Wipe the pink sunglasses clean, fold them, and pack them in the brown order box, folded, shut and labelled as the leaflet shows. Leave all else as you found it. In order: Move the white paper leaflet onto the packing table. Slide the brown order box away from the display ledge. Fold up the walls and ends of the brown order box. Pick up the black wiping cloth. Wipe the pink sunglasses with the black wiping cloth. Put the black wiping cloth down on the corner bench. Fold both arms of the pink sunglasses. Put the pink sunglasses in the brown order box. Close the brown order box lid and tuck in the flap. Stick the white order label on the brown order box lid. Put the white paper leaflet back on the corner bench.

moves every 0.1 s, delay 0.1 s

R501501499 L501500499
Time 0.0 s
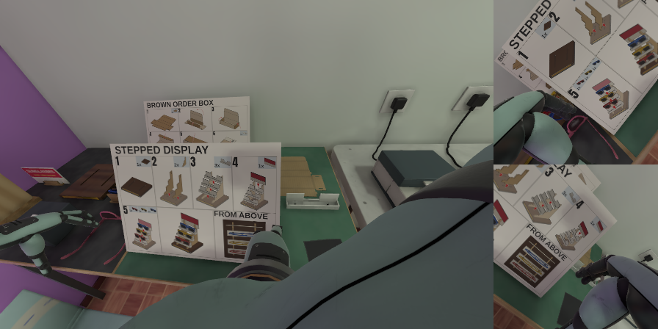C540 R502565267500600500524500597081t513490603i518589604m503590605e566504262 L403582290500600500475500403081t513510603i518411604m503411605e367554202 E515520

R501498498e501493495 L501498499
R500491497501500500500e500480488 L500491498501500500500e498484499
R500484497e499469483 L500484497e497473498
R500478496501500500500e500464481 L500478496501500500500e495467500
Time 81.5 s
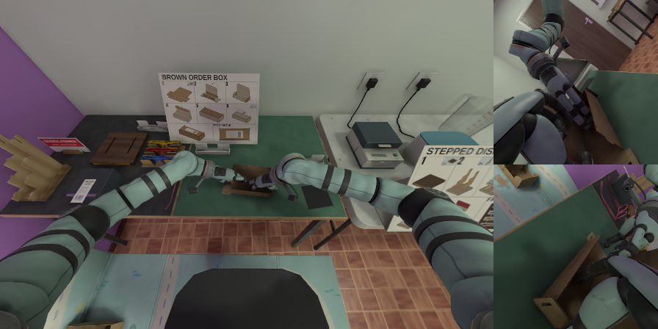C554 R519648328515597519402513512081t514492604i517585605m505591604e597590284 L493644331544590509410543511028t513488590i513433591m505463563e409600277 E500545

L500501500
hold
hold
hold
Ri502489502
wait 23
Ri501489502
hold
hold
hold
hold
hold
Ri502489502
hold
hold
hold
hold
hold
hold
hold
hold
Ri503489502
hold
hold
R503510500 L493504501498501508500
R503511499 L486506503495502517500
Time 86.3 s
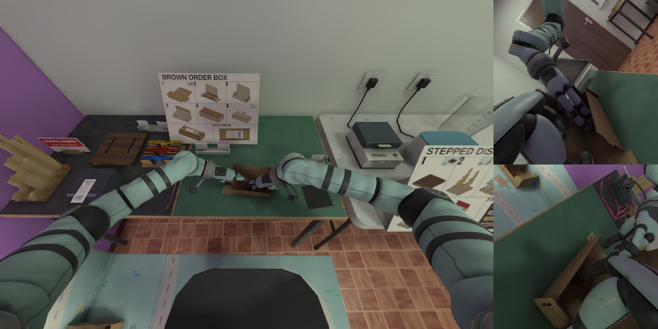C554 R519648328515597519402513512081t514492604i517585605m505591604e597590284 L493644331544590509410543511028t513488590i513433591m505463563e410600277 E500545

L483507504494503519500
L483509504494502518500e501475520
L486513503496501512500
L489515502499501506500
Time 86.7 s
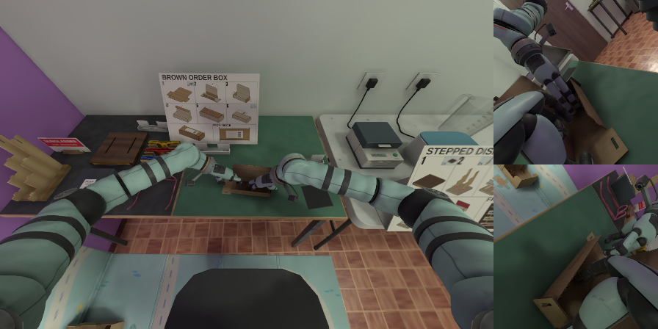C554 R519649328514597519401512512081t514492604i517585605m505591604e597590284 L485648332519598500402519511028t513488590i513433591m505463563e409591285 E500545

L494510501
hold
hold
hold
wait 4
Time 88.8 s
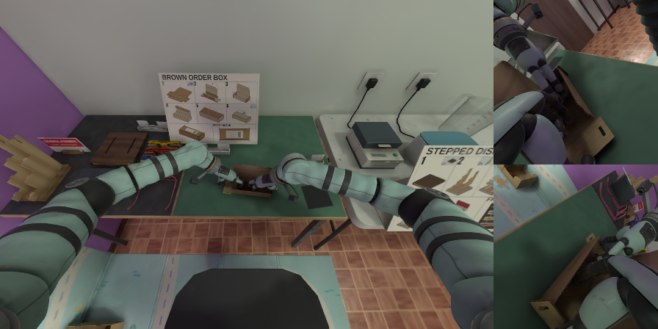C554 R519648328514597519401512512081t514492604i517582606m505591604e597590284 L486652332507600496401508512031t513491591i513433591m505463563e414589288 E500545

L505493498502499492500t500496499
L507493498503499491500
L509495498503499490500t500495498
L509497498503499489500
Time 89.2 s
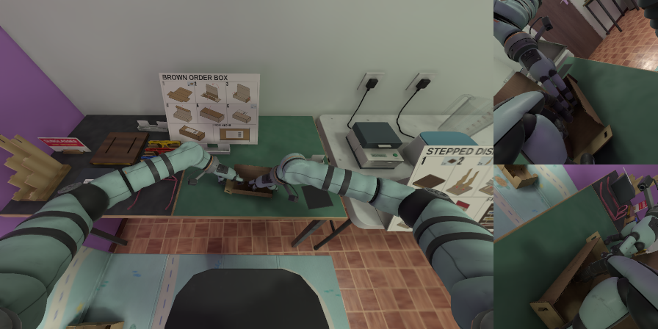C554 R519648328514597519401512512081t514492604i517581606m505591604e598590284 L488648332517599500402516511030t513490591i513433591m505463563e411590286 E500545

L509498498503499488500
L510499498503499487500
L510502498503499487500
L508502499504498488500t500501500
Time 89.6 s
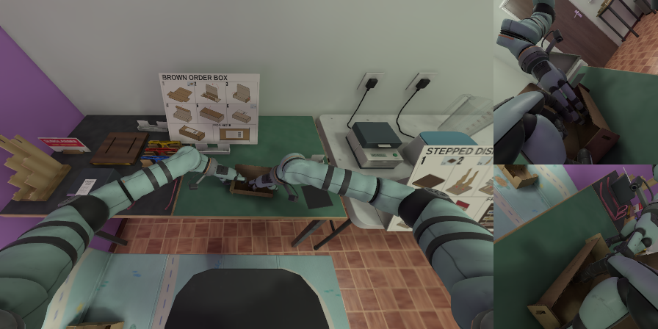C554 R519648328514597519401512512080t514492604i517578606m505591604e597590284 L492645331535594506407534511026t513486590i513433591m505463563e410595282 E500545

Ri503497500 L504501499503499492500
Lt500502500
Ri502497501 Lt500502500
hold
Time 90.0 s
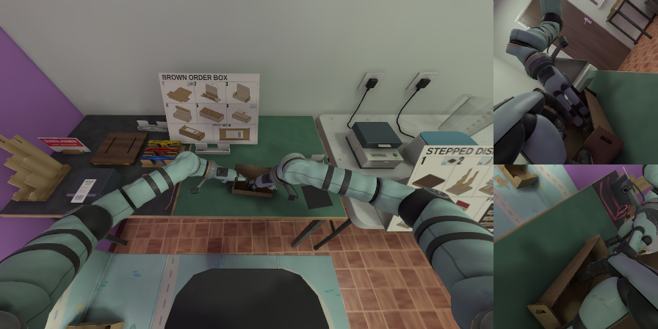C554 R519648328514597519401512512080t514492604i517579606m505591604e598590284 L494645331543590509410542511027t513487590i513433591m505463563e411600278 E500545

Lt500502500
Ri502496501 L500502501
Lt500501500
Ri502497500
Ri502498500
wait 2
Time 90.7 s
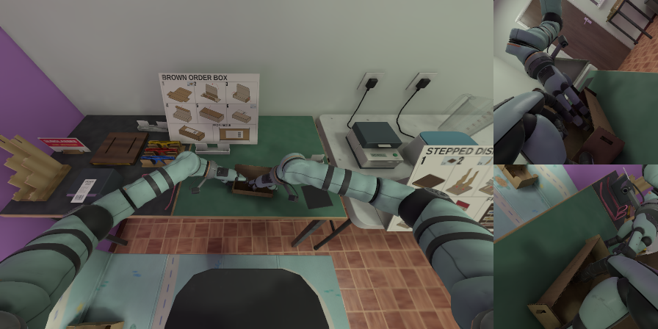C554 R519648328514597519401512512080t514492604i517579606m505591604e597590284 L494645331543590509410542511029t513489590i513433591m505463563e411600278 E500545

hold
hold
hold
hold
Ri502497501
hold
hold
hold
hold
hold
hold
Ri502498500
hold
hold
hold
hold
Ri502497501
hold
hold
Ri502496501
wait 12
R501507500 L496500501
R500502500i502497501 L492498501
R500491498 L491492501
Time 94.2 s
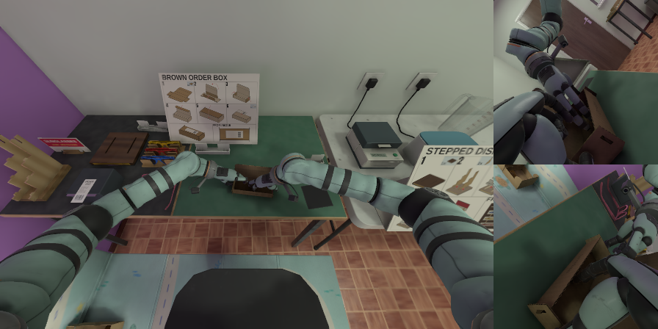C554 R519648328515597519402513512080t514492604i517579606m505591604e597590284 L494645331543590509410542511029t513489590i513433591m505463563e410600278 E500545

R501479495 L492486500e488488503
R500472493t500498500i500508499m499500501 L493482499
R500474493i499512497m499499501 L493483499
R500485495t499498499i499511497m499499501 L495491500
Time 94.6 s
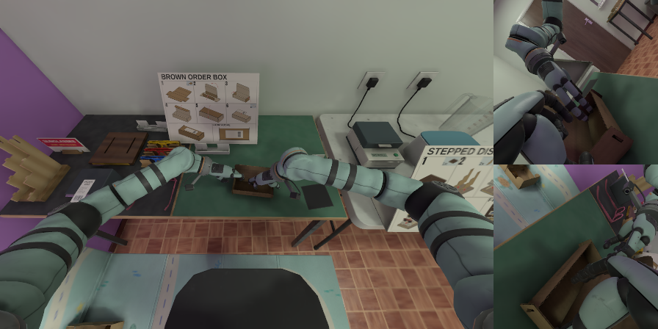C554 R519642326517597519402515512079t514492604i519576607m505591604e599585285 L490640331543590509410542511029t513489590i513433591m505463563e405596277 E500545

R499496498
hold
Rt500499500i500504499
L499501499
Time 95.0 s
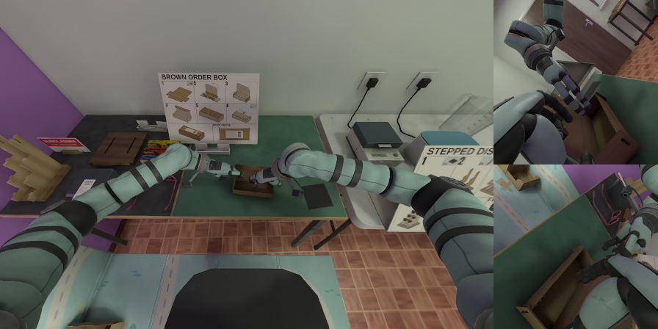C554 R519636325518597519402516512081t513490603i518585606m504590605e600583286 L489636331543590509410542511029t513489590i513433591m505463563e404595277 E500545

hold
L498501498
R499501499
hold
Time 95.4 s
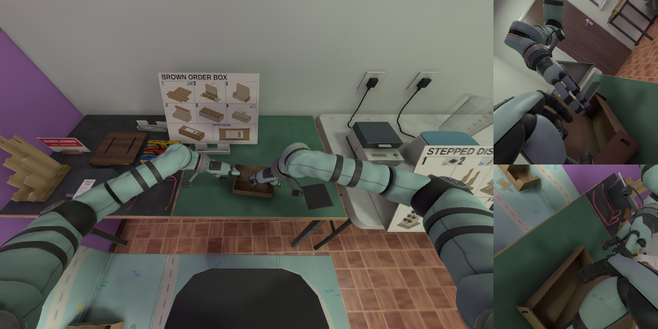C554 R519636325518597519402516512081t513489603i518588605m504590605e600583286 L489636331543590509410542511029t513489590i513433591m505463563e404595277 E500545

hold
R499501499 Lt500500501i500499502
Lt501503506i500494508m500499509
Lt503510512i502487513m499492527
Lt500517512i503485511m498468539
Lt499517507i504488505m498450532
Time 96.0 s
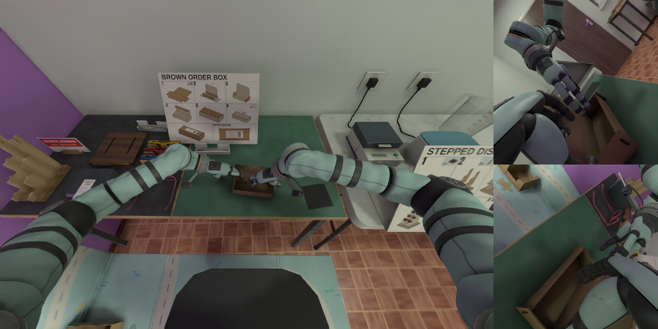C554 R519636325518597519402516512081t513490603i518588604m504590605e600583286 L489636331543590509410542511041t515495599i513422602m504461580e404595277 E500545

Lt500512502i504494502m499455517
Lt499505500i502496500m500476503
Lt499503500i501497500m500490500
hold
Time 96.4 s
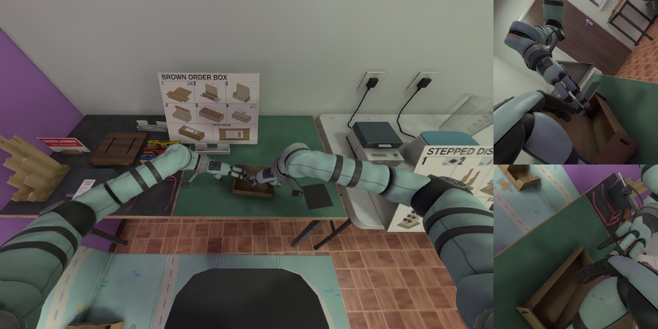C554 R519636325518597519402516512081t513490603i518588604m504590605e600583286 L489636331543590509410542511081t514510604i518412605m503414605e404595277 E500545

R502500497500503501500t500503501i500497501m500495501 L495500498499497500500t499497501i500506501m500503500
R516499490500512503500t500508501i500491501m500490501 L480498495497489501500t500491501i500511501m500511500
R529499483500522505500t500511501i500488501m500487500 L465497492495481503500t500486501i500511500
R534499480499526505500t500512501i500489500m500488500 L459497491494477504500t500487500m500511500
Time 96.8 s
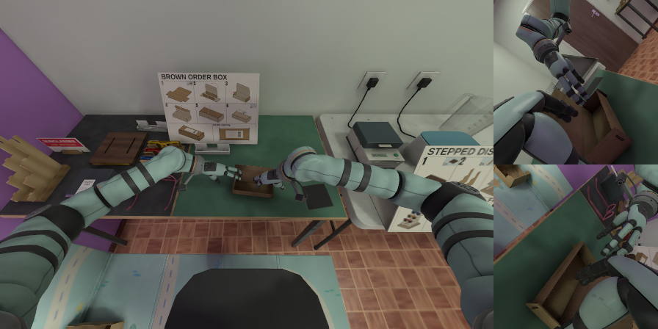C554 R522635323517597517403514520081t513492604i518585606m504586605e604583283 L485636330542590510409542503078t513507604i517418606m503416605e400594274 E500545

R534499482499526505500t500504501i500499500m500501500 L458497491494476503500t500489500i500507499m500512500e462472478
R534499486499527505500t500509500i500497500m500498500 L458497492494476503500t500489500i500511500m500512500
R535499491499527505500t500501500i500499500m500497500 L459497493494477503500t500486500i500512500m500512500
R536499496499526506500t500500499 L459497495493477503500t500488500i500512500m500512500
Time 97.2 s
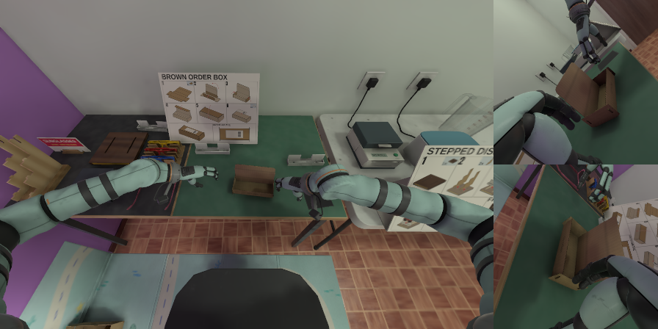C554 R540634315514599508421506561060t513504605i518576606m504578605e617583269 L464633327530594516414534462046t513490605i517431605m503432606e383582264 E500545

R535500501499526506500t500501499i500497499m500495500 L459497497493477503500t500490500i500511500m500511500
R535500507499526505500t500506500i500497500m500498500 L459496500494477503500t500497500i500505500m500506500
R535499511499526504500t501519498i500489499m500494499 L459497503494476503500t500497500i500505500m500504500
R535500513500527505500t500503500i500498500m500499500 L458497506494476504500t500499500i500502500
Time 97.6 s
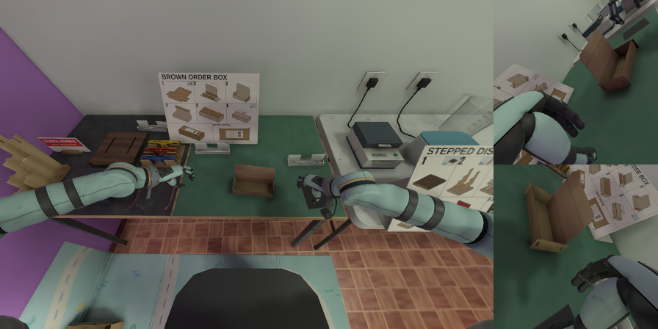C554 R556634317506600502451501587052t513507605i517572605m504573605e625580257 L446632326520597515432525432025t513480605i517442605m503443606e374570256 E500545

R533506514500525505500t499496500i500502500 L458497509494476504500t501492498i500506499m500504499
R525523511500518503500i500505500 L458497511493476504500t500497500i500501500m500500499
R515536506500511501500 L459497514493476504500
R506526502500505500500t500498500 L458497516494476504500
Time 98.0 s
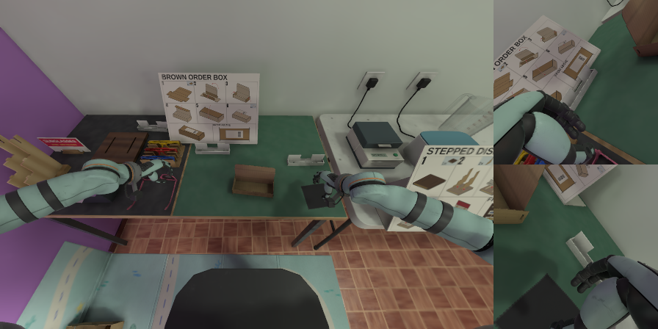C554 R568640322500600500482500598051t512508605i518572605m504572605e628581251 L428630330511599510460514410017t513475604i517446605m503446605e371568249 E500545

L458497517494476504500
L458497516494476504500
R499501499500500500500 L461500515494477504500
L471509511496483503500
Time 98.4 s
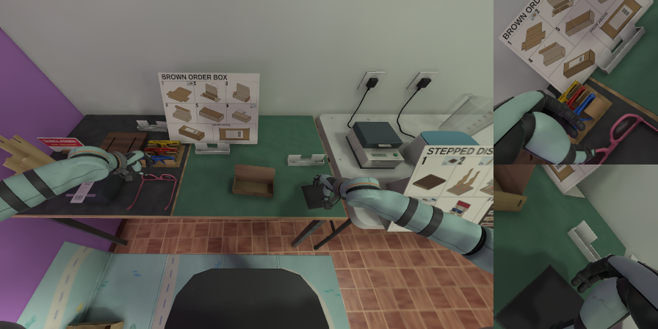C554 R569644322500600500484500599052t512507605i518572605m504572605e626585250 L409628337503600503494504400019t513476605i517445605m503444605e371566250 E500545

L482518507497490502500
R499500500 L492521503
L498520500
L499512499
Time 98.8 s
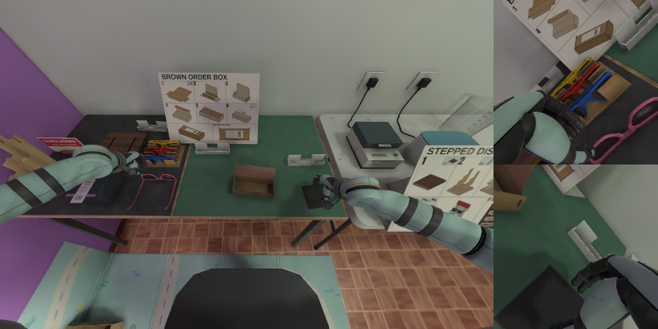C554 R569644323500600500484500599052t512507605i518572605m504572605e626585250 L403635340500600500507500400020t513476605i517445605m503444605e373570252 E500545

L499504499
L500501499500499500500
hold
hold
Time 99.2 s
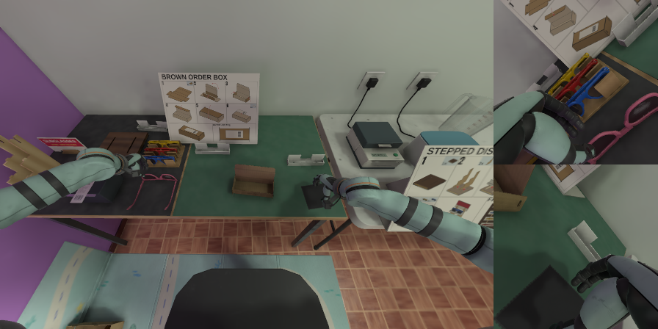C554 R569644323500600500484500599052t512507605i518572605m504572605e626585250 L403637340500600500508500400020t513476605i517445605m503444605e373572252 E500545

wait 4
R500509499500502500500 L499507499
R501517499500504500500 L499512499
R500516499501503500500 L500513498
R500511499 L500512498501501500500
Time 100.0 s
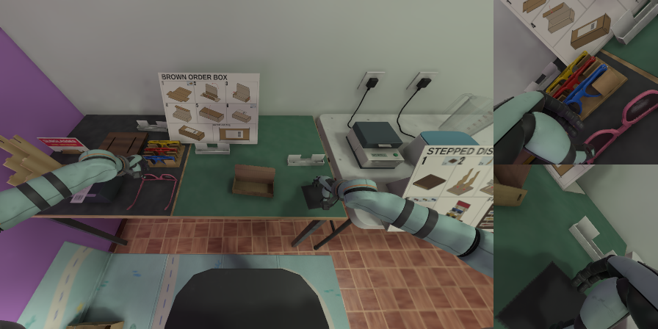C554 R570648323500600500487500599052t512507605i518572605m504572605e625587250 L403639340500600500508500400020t513476605i517445605m503444605e374574252 E500545

R499506499
L499503499500500500500
Rm500501500
L500501500
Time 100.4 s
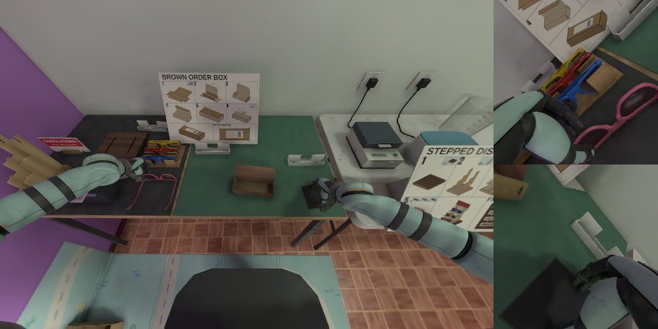C554 R570650323500600500488500599053t512506605i518572605m504571605e624589249 L403642339500600500507500400020t513476605i517445605m503444605e375576252 E500545

hold
Rt501500500
L500501500
hold
Rt502501500 L500500500
Rm500502501 L500500500
hold
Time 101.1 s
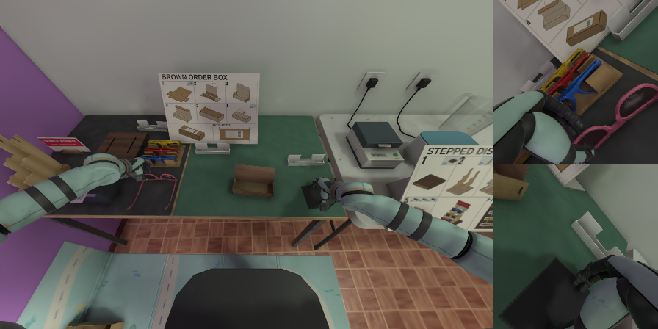C554 R570650323500600500488500599053t512506604i518572605m504571605e624589249 L403642340500600500507500400020t513476605i517445605m503444605e375576253 E500545

hold
Rt501505500i500495500m500495500
Rt500505500
Rt500505500i500495500
Rt500505500i500495500m500495500
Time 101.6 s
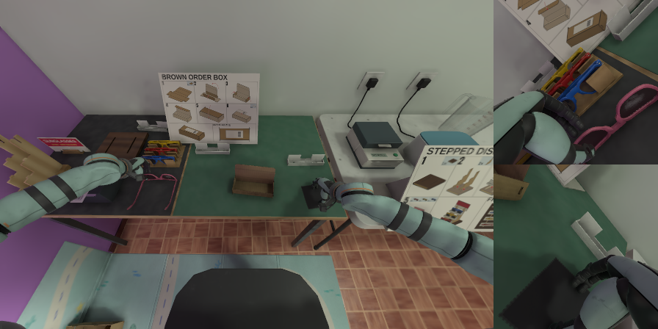C554 R570650323500600501488499599049t513508604i517569605m504569605e624589249 L403642340500600500507500400020t513476605i517445605m503444605e375576253 E500545

Rt500505500i500495500m500495500
Rt500505500i500495500
Rt500505500i500495500m500495500
Rt500505500i500495500m500495500
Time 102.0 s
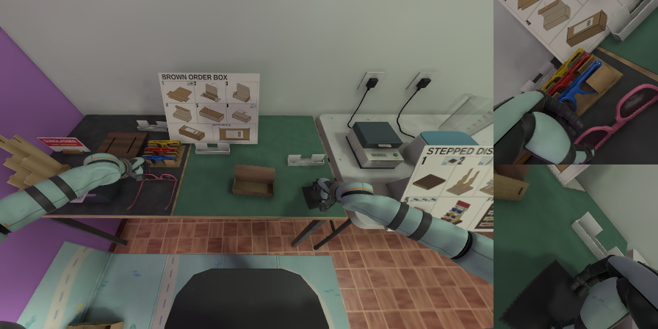C554 R570650323500600500488500599042t512510604i517564605m504564605e624589249 L403642340500600500507500400020t513476605i517445605m503444605e375576253 E500545

Rt500505500i500495500
R500503499t500505500i500495500m500496500
Rt500505500i500495500m500496500
Rt501505500i500495500m500496500
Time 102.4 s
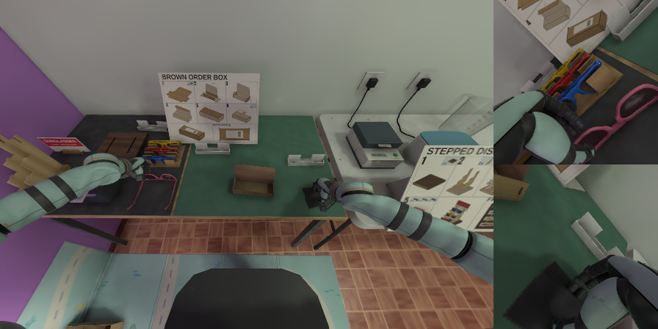C554 R570650323500600500488500599033t512513604i517558605m504559605e624589249 L403642340500600500507500400020t513476605i517445605m503444605e375576253 E500545

Rt501505500i500495500m500495500
Rt501505500i500495500m500496500
Rt500506500i500495500m500495500
Rt500506500i500495500m500495500
